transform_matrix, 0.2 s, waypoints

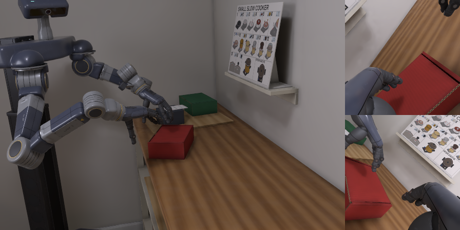R 521 -223 1015, 27 33 -90, 56 71 43, 96, tips 15 -12 123, 21 101 126, 4 106 125, -12 107 122, -28 104 102. L 497 -6 987, 6 -1 -100, -99 15 -7, 96, tips 15 12 123, 21 -104 125, 4 -106 126, -13 -106 122, -28 -104 102. Base. Camera 933 -1383 1421, -25 93 -28, 97 24 -6
right matrix: -0.781 0.563 0.272 0.521 0.625 0.708 0.329 -0.223 -0.007 0.427 -0.904 1.015; gripper: 0.096; thumb: 0.015 -0.012 0.123; index: 0.021 0.101 0.126; middle: 0.004 0.106 0.125; ring: -0.012 0.107 0.122; little: -0.028 0.104 0.102
left matrix: -0.147 -0.987 0.064 0.497 -0.989 0.147 -0.012 -0.006 0.002 -0.065 -0.998 0.987; gripper: 0.096; thumb: 0.015 0.012 0.123; index: 0.021 -0.104 0.125; middle: 0.004 -0.106 0.126; ring: -0.013 -0.106 0.122; little: -0.028 -0.104 0.102
base: 0.000 0.000 0.000

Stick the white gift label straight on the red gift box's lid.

right matrix: -0.783 0.563 0.264 0.520 0.622 0.709 0.333 -0.222 0.000 0.425 -0.905 1.015; thumb: 0.015 -0.011 0.123; index: 0.021 0.105 0.124; ring: -0.012 0.106 0.122
left matrix: -0.190 -0.973 0.132 0.477 -0.982 0.189 -0.025 0.040 -0.001 -0.134 -0.991 1.005; index: 0.022 -0.106 0.124; middle: 0.004 -0.107 0.125; ring: -0.013 -0.107 0.122; little: -0.028 -0.105 0.102
base: 0.000 0.000 -0.001
